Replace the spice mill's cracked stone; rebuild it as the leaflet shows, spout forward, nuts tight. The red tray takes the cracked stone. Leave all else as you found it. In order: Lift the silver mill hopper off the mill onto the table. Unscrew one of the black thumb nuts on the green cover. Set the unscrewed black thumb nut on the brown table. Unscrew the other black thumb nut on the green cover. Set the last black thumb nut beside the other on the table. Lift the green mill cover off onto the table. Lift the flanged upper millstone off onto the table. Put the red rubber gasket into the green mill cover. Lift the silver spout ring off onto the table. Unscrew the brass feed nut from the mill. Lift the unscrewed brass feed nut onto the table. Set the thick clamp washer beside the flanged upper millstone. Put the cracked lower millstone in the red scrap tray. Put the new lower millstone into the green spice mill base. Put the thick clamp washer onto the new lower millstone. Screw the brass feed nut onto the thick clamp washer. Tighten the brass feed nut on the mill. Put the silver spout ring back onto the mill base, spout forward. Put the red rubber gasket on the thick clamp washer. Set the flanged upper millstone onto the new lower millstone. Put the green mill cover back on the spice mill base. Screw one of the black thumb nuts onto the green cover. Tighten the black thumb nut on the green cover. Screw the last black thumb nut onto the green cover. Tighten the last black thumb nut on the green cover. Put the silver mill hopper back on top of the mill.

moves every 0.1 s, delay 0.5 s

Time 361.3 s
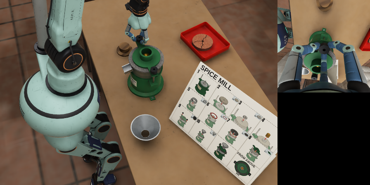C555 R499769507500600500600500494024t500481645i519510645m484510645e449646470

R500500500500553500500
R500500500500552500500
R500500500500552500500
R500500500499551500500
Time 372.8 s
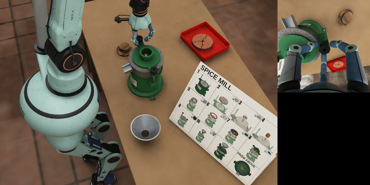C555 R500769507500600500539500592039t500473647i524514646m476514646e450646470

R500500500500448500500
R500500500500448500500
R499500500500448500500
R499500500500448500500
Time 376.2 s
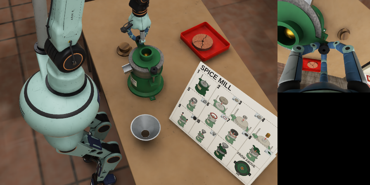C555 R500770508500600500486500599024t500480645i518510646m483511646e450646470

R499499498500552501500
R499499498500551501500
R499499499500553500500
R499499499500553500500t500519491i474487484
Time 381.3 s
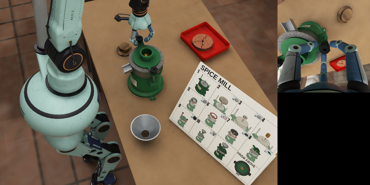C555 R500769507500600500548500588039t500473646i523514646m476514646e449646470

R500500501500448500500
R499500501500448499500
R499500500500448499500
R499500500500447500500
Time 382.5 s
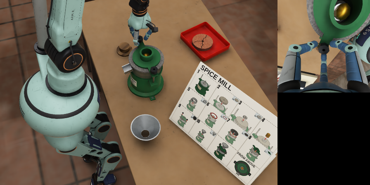C555 R499770508500600500405500470039t500473646i523514646m476514646e450646470

hold
R500501500
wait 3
Rt500504500i496497500m504497500
R500500500501501500500
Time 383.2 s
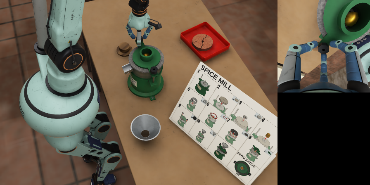C555 R499770508500600500411500454039t500473646i523514646m476514646e450646470

R500500500500502500500t500504500i496497500
R500500500500502500500t500504500i496498500m504498500
R500500500500502500500t500499500i496498500m504498500
R500500500500504500500t500504499i495497498m504498498
R500500500500518500500t500512495i485492492m513492493
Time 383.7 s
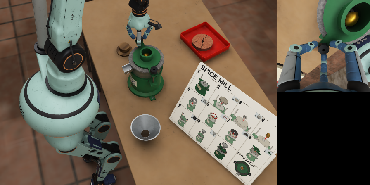C555 R499770508500600500411500454035t500475646i522513647m478513647e450646471

R501500500500533500500t500514494i483491490m515491491
R501500500500541500500t500515493i480490489m518489490
R501499501500544500500t500517492i477488487m521487487
R501499500500545500500t500519490i474486483m524485484
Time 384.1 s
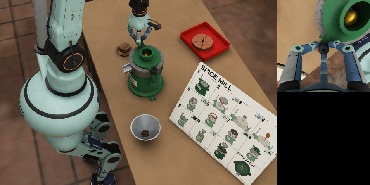C555 R499770508500600500409500458029t500476647i519511647m482510647e450646470

R501499500500545500500t500522488i471485480m526483481
R501499500500545500500t500524487i468484477m529481478
R501499500500544500500t500525486i467483476m530481477
R501499500500537500500
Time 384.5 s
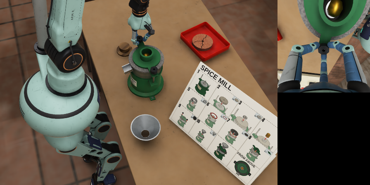C555 R499770508500600500400500507025t500479646i518510646m483510646e450646470

R501499500500529500500t500524486m530480476
R501499500500525500500
R501499500500525500500
R501499499500524500500i466484476
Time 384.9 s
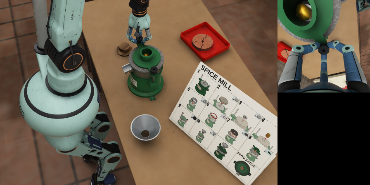C555 R500770507500600500427500568024t500480645i518509646m484511645e450646471

R501499499500524500500
R501499499500524500500
R501499499500524500500
R501499499500524500500
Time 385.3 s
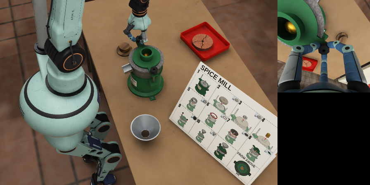C555 R500770507500600500464500593024t500480645i518509646m484511645e450646471

R501499499500525500500i465485475m529479477
R501499499500525500500
R501499499500525500500
R501499499500525500500
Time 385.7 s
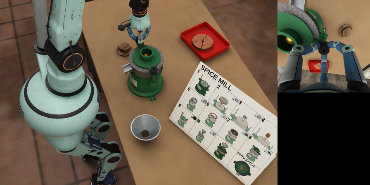C555 R500770507500600500500500600024t500481645i518509646m484511645e450646471

R501499499500524500500
R501499498500524500500
R501499498500525500500
R501499498500525500500i464486475m528478477
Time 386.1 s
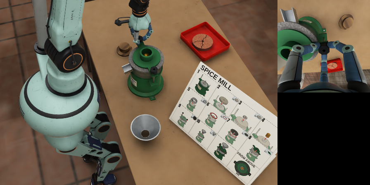C555 R499770507500600500537500593024t500481645i518509646m484511645e450646471

R500499498500523501500
R500499498500518501500
R501499498499512500500
R500499498499509500500i464488475m528477477
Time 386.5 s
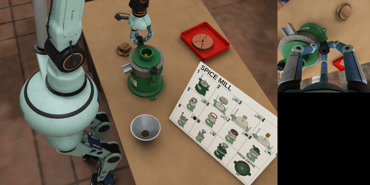C555 R499770507500600500568500574024t500481645i519509646m484511645e450646471

R500499498500508500500
R500499498500508500500
R500499498500508500500
R500499498500508500500
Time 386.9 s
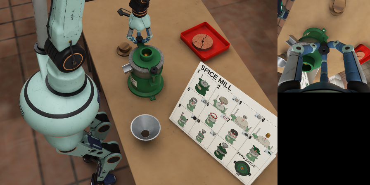C555 R499770507500600500587500550024t500481645i519509646m484511645e450646471

R500499498500508500500t500523487i463489475m527477477
R500499498500509500500
R500500499500497500500
hold
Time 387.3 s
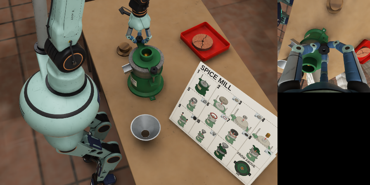C555 R499770507500600500592500539024t500481645i519509646m484511645e450646471

hold
hold
hold
R500500500
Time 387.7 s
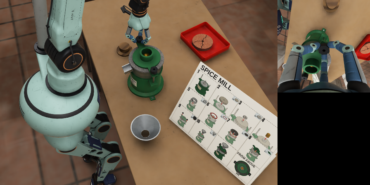C555 R499770507500600500596500529024t500480645i518509646m484511645e450646470

hold
hold
hold
R500500500
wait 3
Rt500518491i473488483m523483484
Rt500506497i489497495m509494496
